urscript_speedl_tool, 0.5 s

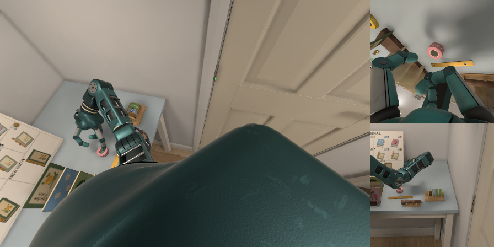R -376 658 247, 0 86 -51, 95 17 28, 56, tips 0 -42 146, -19 -11 99, -39 22 153. Base. Camera 728, 0 89 46, 100 0 0

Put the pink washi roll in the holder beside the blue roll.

speedl(in_tool([0.011, 0.004, 0.028, 0.02, -0.05, -0.01]), a=5)
rq_move(160)
set_thumb([0.000, 0.000, 0.000])
set_index([0.000, 0.000, 0.000])
set_middle([0.000, 0.000, 0.000])
set_base([0.000, 0.000, 0.000])
